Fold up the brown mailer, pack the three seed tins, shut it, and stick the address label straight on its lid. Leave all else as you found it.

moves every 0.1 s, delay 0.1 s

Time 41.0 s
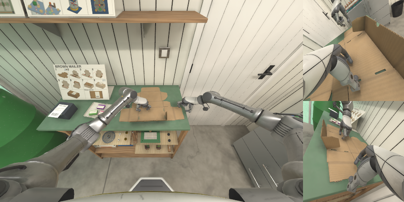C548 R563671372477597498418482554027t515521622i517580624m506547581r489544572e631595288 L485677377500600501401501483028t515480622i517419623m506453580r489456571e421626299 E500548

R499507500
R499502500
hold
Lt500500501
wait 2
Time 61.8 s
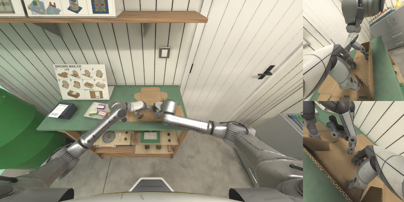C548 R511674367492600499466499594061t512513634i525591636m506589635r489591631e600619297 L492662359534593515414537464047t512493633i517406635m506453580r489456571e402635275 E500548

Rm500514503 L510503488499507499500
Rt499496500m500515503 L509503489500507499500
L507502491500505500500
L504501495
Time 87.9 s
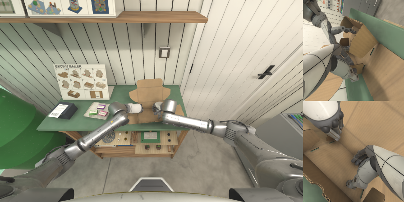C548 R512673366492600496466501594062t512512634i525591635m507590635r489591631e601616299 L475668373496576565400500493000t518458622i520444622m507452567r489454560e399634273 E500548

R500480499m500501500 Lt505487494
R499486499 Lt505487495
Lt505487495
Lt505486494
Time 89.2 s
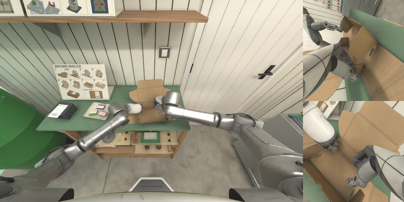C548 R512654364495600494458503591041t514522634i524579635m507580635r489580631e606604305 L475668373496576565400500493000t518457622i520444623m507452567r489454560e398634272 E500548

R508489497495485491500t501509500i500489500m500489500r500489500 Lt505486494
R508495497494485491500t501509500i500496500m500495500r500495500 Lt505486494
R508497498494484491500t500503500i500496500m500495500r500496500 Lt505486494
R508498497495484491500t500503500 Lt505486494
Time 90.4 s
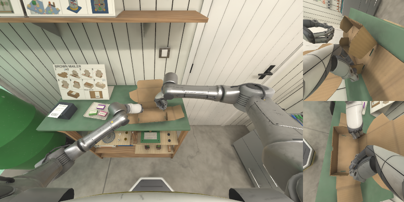C548 R525648360544589486420545539005t517542633i525562634m507564635r489567631e601578320 L475668373496576565400500493000t518457622i520443623m507452567r489454560e398634272 E500548

R508498496495485491500 Lt505486494
R508499496495485490500 L499502500t505486494
R508499496495485490500 Lt505486494
R508499495495485491500 Lt505486494
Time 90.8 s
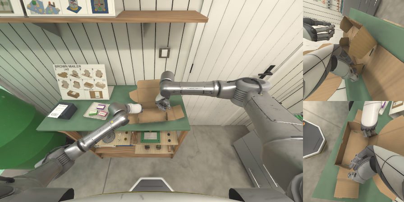C548 R529648359559581492421559516014t516536634i525565635m507566635r489567631e596574323 L475668373496576565400500493000t518457622i520443623m507452567r489454560e398634272 E500548

R508499496495486491500 Lt505486494
R507499496496489492500 Lt505486494
R505499497497492495500 Lt505486493
R503499498 Lt505486493
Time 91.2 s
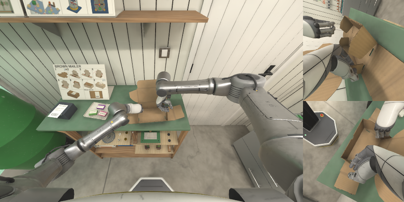C548 R533647358569573499427569497014t516536634i525565635m507566635r489567631e593572325 L475668373496576565400500493000t518457622i520443623m507452567r489454560e398634272 E500548

Lt505486494
R500499499500500500500 Lt505486494i501508497
Lt505486494
R500503499 Lt505486493
R500512498500502500500 Lt505486493
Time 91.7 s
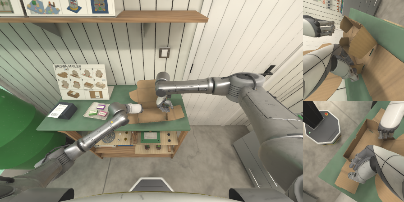C548 R533647358569572500428569495014t516536634i525565635m507566635r489567631e592573325 L475668373496576565400500493000t518457622i520443623m507452567r489454560e398634272 E500548

R500516498 Lt505486494
R500514499501501500500 Lt505486494
R500511501 Lt505486494
R500508505500500500500 Lt505486493
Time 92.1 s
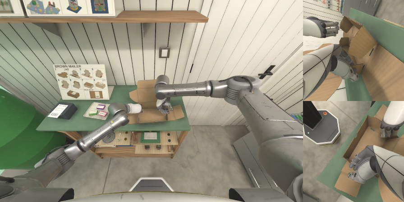C548 R533653357570572498428570497013t516536634i525565635m507566635r489567631e591576325 L475668373496576565400500493000t518457622i520443623m507452567r489454560e398634272 E500548

R500506508 Lt505486493
R500505509i500501500 Lt505486493
R500505508i500503501m500503502 Lt505486494
R499505508i500504501 Lt505486494
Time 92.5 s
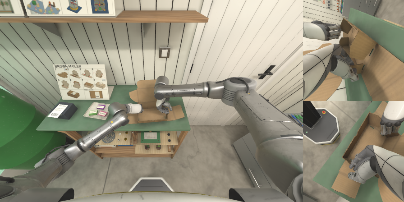C548 R533656361570572498428570496012t516535634i525562634m507565635r489567631e589578325 L475668373496576565400500493000t518457622i520443623m507452567r489454560e398634272 E500548

R499506507i500505501m500502501 Lt505486494
R500506507i501506502 Lt505486493
R501505505i501508502 Lt505486493
R501503502 Lt505486493
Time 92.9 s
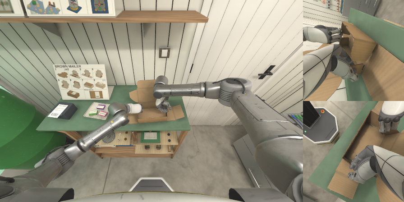C548 R532658365570572498428570496012t516535634i524561634m507566636r489565631e586579326 L475668373496576565400500493000t518457622i520443623m507452567r489454560e398634272 E500548

Ri502509502m500499499 Lt505486494
Ri502510503 Lt505486494
Ri502510503r500503501 Lt505486494
Ri502511503r499504501 L500500500t505486493
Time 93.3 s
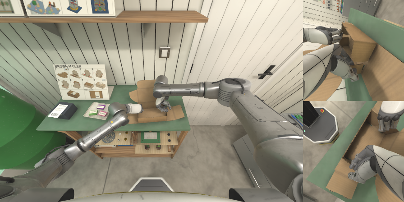C548 R532658366569572498428569497012t516535634i524562634m507566635r489564631e586579326 L475668373496576565400500493000t518457622i520443623m507452567r489454560e398634272 E500548

Ri502512503 Lt505486493
R501502498r499505502 L500500500t505486493
Ri502513503 Lt505486493
Rr500506502 L500499499t504486493
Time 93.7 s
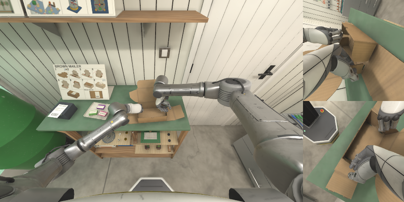C548 R532658366569572499428569497013t516535634i524563635m507566635r488564631e586579326 L475668373496576565400500493000t518457622i520443623m507452567r489454560e398634272 E500548

Ri502513503 Lt504486493
Ri502513503 Lt504486493i501508497
Ri502514503r500506502 Lt504486493
Lt504486493
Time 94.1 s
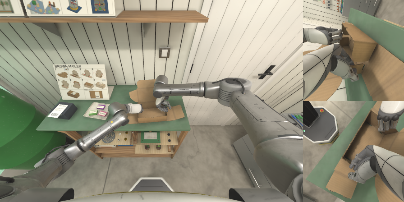C548 R532658366569572499428569497013t516535634i524564635m507566635r489565631e586579326 L475668373496576565400500493000t518457622i519443623m507452567r489454560e398634272 E500548

Rr499506502 L501500500t503492497i501504499
L500502500t500499500i500501500
Ri503514502r499506501 L500503500t500501500i500499500
hold
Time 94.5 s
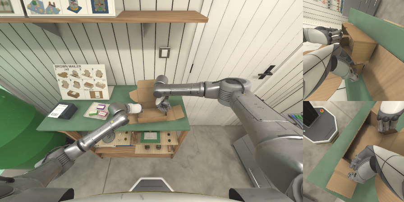C548 R532658366569572499428569497013t516535634i524565635m507566635r489566631e586579326 L475668373496576565400500493000t518458623i519442624m507452567r489454560e398634272 E500548

Lt500501500i500499500
Rr500506502
Lt499504499i499496499
Rr500507502 Lt499509499i499490499m500501506r500502505
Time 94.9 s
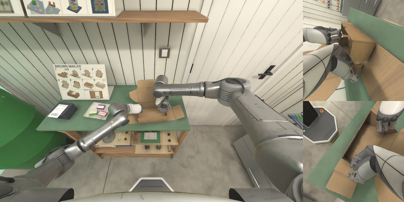C548 R532658366569572499428569497014t516535634i525566635m507566635r489566631e586578326 L475669373496576565400500493000t518460622i519440623m507452567r489454560e399634272 E500548

Lt498510500i498489500m500501504
Lt498510501i498490501m500502508r500501506
Lt499505500m500500507r500501506
Ri503513503r499507502 Li500497500m500500507r500501505
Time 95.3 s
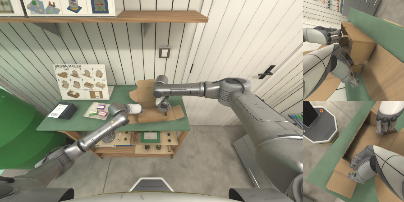C548 R532657366569572499428569497014t516535634i525566635m507566635r489566631e586578326 L475669373496576565400500493015t516472622i517427624m507454574r489456568e399634272 E500548

Lm500499507
Lr500500502
Lm500499506
Rr500505502 Lm499499506
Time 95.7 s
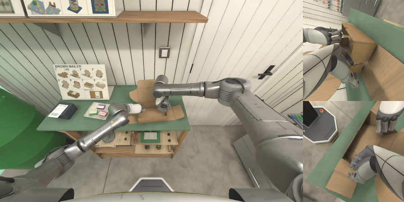C548 R532657366569572499428569497014t516535634i525566636m507566635r488567631e586579326 L475668373496575566400500493016t516472622i518426624m507453578r489456571e399634272 E500548

L499499499499500500500m499499506
L498491494496499499500m499499506
Ri502513502 L497481489493498497500m500499504
L497470482490497495500m500500499
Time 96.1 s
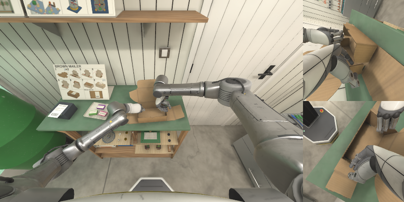C548 R532657366569572499428569497014t516535634i525566636m507566635r489565632e586578326 L474664370497579561400502492017t516472622i518426624m506453584r489456571e396632272 E500548

L493467480489495494500
Rr499507501 L485473485489493491500m500501498
L480481491490492489500m500500498
L477485495491492488500
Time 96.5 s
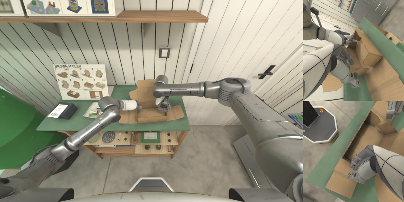C548 R532657366569572499428569497014t516535634i525566635m507566635r489566631e586578326 L468653363502588548403513481016t516472622i518426624m506453582r489456571e389629270 E500548

L475487497491492488500e486495488
L473490497491491488500m500500499
Rr500507502 L470494496493490488500
L466500496495490488500
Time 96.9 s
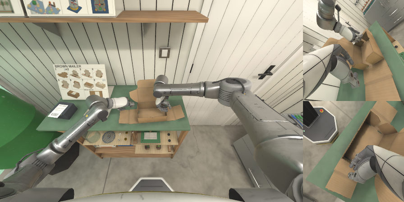C548 R532658366569572499428569497014t516535634i525566635m507566635r489566631e586578326 L456649361513591538410528465017t516472622i518426624m506453580r489456571e382626262 E500548

L464504496496490488500
L464506496496490489500
L470506496497491490500
L478504497498494493500
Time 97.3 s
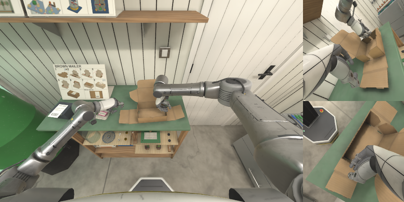C548 R532657366569572499428569497014t516535634i525566635m507566635r489566631e587578326 L442651360524590535422540451017t516472622i518426624m506453580r489456571e376625251 E500548

L488502498499496496500
Rr499507502 L496501499
Ri503512502 L500500500
L501499500
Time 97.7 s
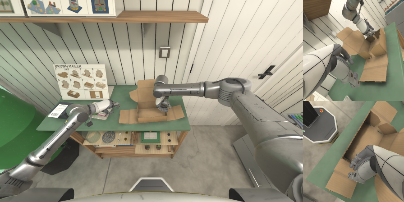C548 R532657366569572499428569497014t516535634i525566635m507566635r489566631e587579326 L438652359526590535426542448017t516472622i518426624m506453580r489456571e375624248 E500548

Rr499507503
Ri502512503
hold
Rr500507502 L503499499
hold
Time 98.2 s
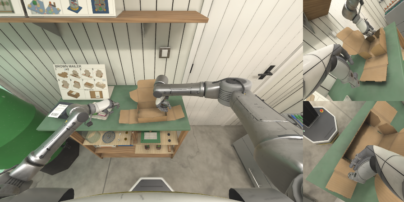C548 R532657366569572499428569497014t516535634i525566636m507566635r488566632e587578326 L438652359526590535426542448017t516472622i518426624m506453580r489456571e375624249 E500548

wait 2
Rr499507501 Lt500501501i500499501
Lt498506506i498492507
Lt496518512i498478512
Lt494530510i499469508
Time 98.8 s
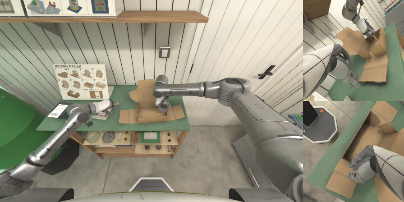C548 R532657366569572499428569497014t516535634i525566636m507566635r489566631e587578326 L438652359526590535426542448031t514480629i516414632m506453580r489456571e375624248 E500548

Lt495530504i501474502
Ri502511501 Li501486499
Rr500507502
hold
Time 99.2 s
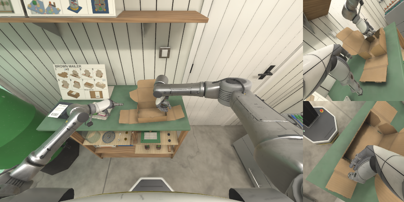C548 R532658366569572499428569497014t516535634i525566635m507566635r489566631e587579326 L438652359526590535426542448073t509509633i517388634m506453580r489456571e375624248 E500548

hold
Ri502511503 L501501500t501495501i500503501
L501503500t501492501i499506501
L502505499t502490501i500509501
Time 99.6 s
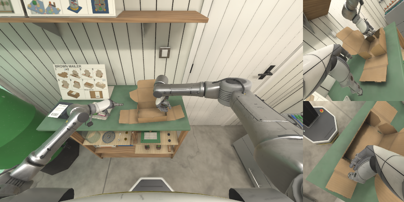C548 R532658366569572499428569497014t516535634i525566635m507566635r489566631e587579326 L438653359526590535426542448066t510505634i516392635m506453580r489456571e375625249 E500548

L502507499t502490500i500509500
L502508499t501491500i500509500
Rr499507502 L502509499t502491500i500510500e505505501
L502511500t502491500i500510500e506506501
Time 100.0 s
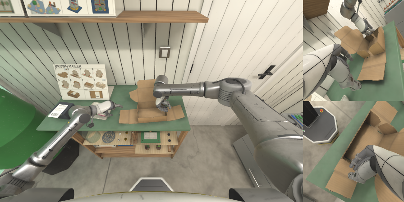C548 R532657366569572499428569497014t516535634i525565635m507566635r489566631e587579326 L439656359526590535426542448048t512492634i516405636m506453580r489456571e377626248 E500548

L502512500t502491500i500510500e505504501
L502512500t502491500i500510500e504503501
L501513499t501496500i500506500e504504501
L502512499t500497499i500504499m500500499r500500499e504504501
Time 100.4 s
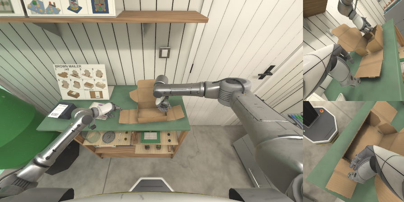C548 R532657366569572499428569497014t516535634i525566635m507566635r489566631e587578326 L439662359526590535426542448031t513482634i516417636m506453580r489456571e379628248 E500548

L502510499t500503500i500502500m501500500r501500500e504503501
L502509500t500501500i500503500
L502508500t501497500m500500501
L501506499
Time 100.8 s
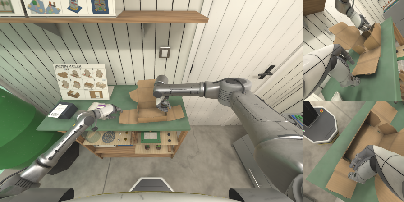C548 R532657366569572499428569497014t516535634i525566635m507566635r489566631e587579326 L440667360526590535426542448030t513482634i516420635m507453580r490456571e380629247 E500548

L501505499t500499500i500501500
L501504499t500494499i500508499m500500499r499500499
L501503500t500499500i500501500m500500499r499500500
Lt500498500i500501500
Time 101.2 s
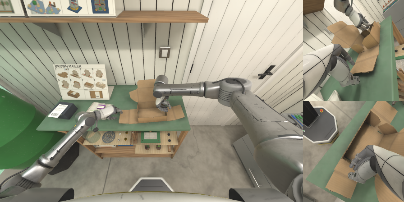C548 R532657366569572499428569497014t516535634i525566635m507566635r489566631e587578326 L440669359526590535426542448022t514477633i517424635m507453580r489456571e380629247 E500548

Lt500501501i500497501m500500501
Li500498500
hold
L502500499
Ri503512502 L506504499
L510508500
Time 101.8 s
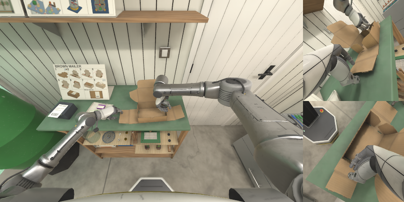C548 R532657366569572499428569497014t516535634i525566635m507566635r489566631e587579326 L441670359526590535426542448025t514478634i517421635m507453580r489456571e381630247 E500548

L511504500
L511497500500501500500
Rr500507502 L511492501500502500500
L511487502500503500500
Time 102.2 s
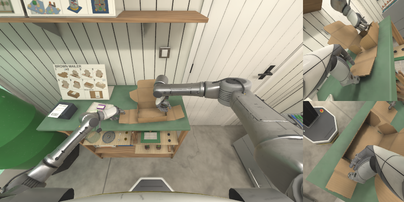C548 R532657366569572499428569497014t516535634i525565635m507566635r489566631e587578326 L445670360527590535425542449027t513480635i517421635m507453580r489456571e383631249 E500548

Ri502512503 L513481502500505500500
L516477502500506500500t501494499
L518474502500507500500t501492499
Ri502512502 L520472502500508499500t502491499
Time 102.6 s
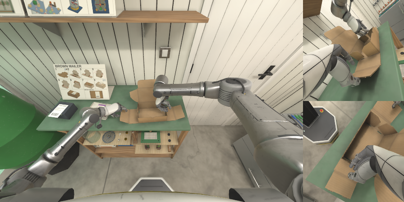C548 R532657366569572499428569497014t516535634i525566636m507566635r489567631e587579326 L451661361529590533421542456029t513482634i517421635m507453580r489456571e382628255 E500548

Rr499506502 L522472503500509499500t501492499e500492524
L523473504500510500500t501493499
L525476505500511500500
Ri502512502 L527479505500512500500
